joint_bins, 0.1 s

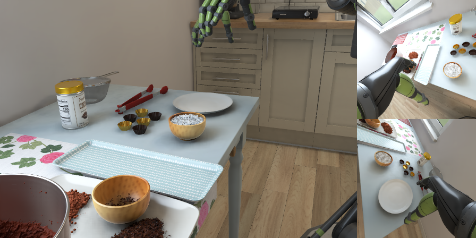R joints 16 126 -26 124 100 -32 27, 381 -415 323, 0 0 -100, 100 0 0, 96, tips 15 -12 123, 21 106 124, 4 106 125, -13 107 122, -28 104 102. L joints 103 1 -77 78 64 -97 73, 522 -84 411, 0 0 -100, -100 0 0, 96, tips 15 12 123, 21 -106 124, 4 -106 125, -13 -107 122, -28 -104 102. Torso joints 359. Camera 895 566 504, -33 -87 -38, -93 37 -4

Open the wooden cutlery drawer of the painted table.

127 128 129 128 128 128 128 255 128 128 128 128 128 128 128 128 128 128 128 128 128 128 128 128 128 128 128 128 128 128 255 128 127 128 128 129 128 128 129 128 128 129 128 128 129 128 128
